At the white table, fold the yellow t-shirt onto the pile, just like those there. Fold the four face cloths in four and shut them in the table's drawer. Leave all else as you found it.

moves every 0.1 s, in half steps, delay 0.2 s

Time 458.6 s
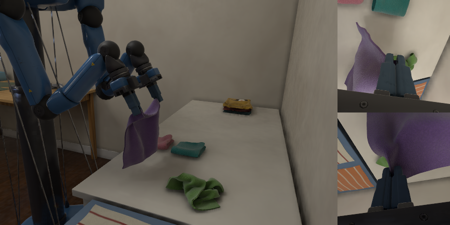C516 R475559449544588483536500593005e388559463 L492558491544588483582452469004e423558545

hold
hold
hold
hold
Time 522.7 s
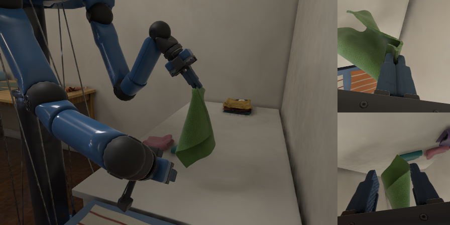C516 R499583392529559576408497538050e422537400 L527536451559578477576437482004e454548504

R500494509501498498500 L497498501481474509500
R500494509499498497504 L497498503479474508500
R500494509 L497498503480474506500
R500494509498498499500 L497500501481474507500
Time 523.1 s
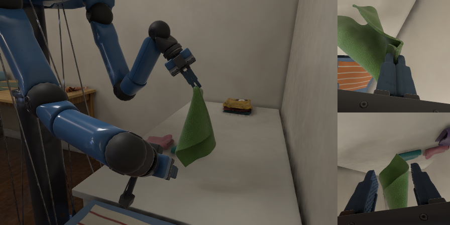C516 R499582394529558576407498538054e422537401 L526536451559578477580440503004e454548504

R501492507 L497500501481474507500
R501494507501498498500 L497500501481476507500
R500494509 L497500501481476507500
R500494509499498497503 L497500503481474509500
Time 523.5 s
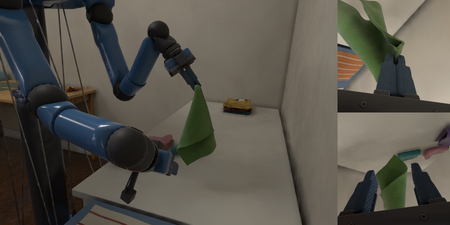C516 R500580396529558576407499536054e422539403 L526536451559577478580448530005e454549504

R501492507 L497498503481474509500
R501492507 L497498503481474507500
R500492509 L497500501481476507500
R500492509499498497500 L497500501481476507500
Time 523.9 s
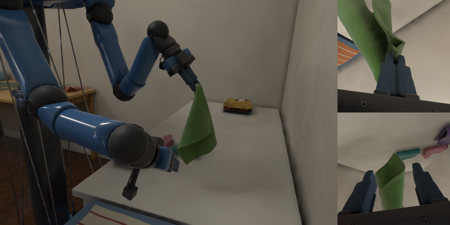C516 R500579397529558576407501536057e421539403 L525536451559578478575457550005e454549504

R501492507 L497500503481474507500
R501492507 L495500502481474509500
R500492509501498498500 L497498501481476509500
R500492509499498497503 L497498501481476507500
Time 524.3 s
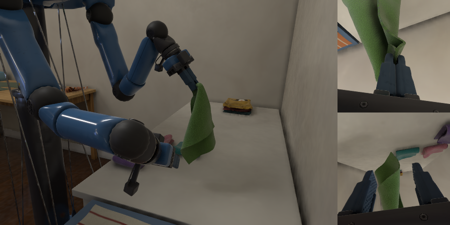C516 R500577399529559576406502535057e421541405 L524536452559578478564471571005e453549504

R501492507 L497500501481474507500
R498492508 L497500503481474507500
R498492508501498498500 L497498503481476507500
R501492507499498497500 L497498501481478507500
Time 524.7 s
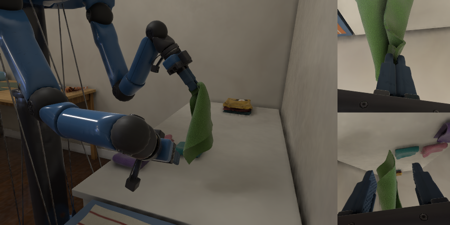C516 R500576401529559576406503534057e420541406 L524536452559578479550486586005e453549504

L498498499488486503500
R499498502
hold
hold
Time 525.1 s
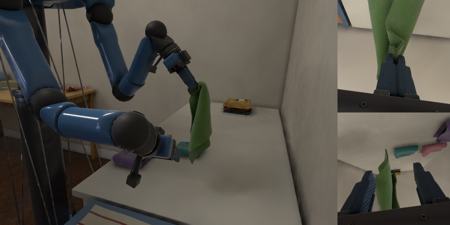C516 R500575402529559576406504533060e420542407 L524536452559578478541495591005e453549505

L499500502
hold
hold
hold
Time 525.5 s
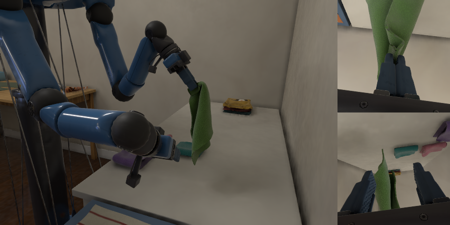C516 R500575402529558576406504533060e420542407 L524536452559578478541495591005e453550505

hold
hold
hold
hold
